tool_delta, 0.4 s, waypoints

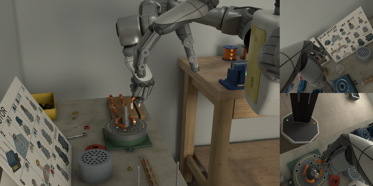R -10 396 1019, -27 92 27, 61 38 -69, 3, tips 17 40 134, 26 60 135, 7 59 136, -11 46 61. L 59 191 668, 0 100 0, 97 0 24, 104, tips 9 10 133, 25 -112 135, 6 -113 135, -11 -113 131. Base. Camera 566, 0 35 94, 100 0 0

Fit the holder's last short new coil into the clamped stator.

R499519535500488473497t500513496i498494498m499494497r500500500 L500500500500500500500 B500500500
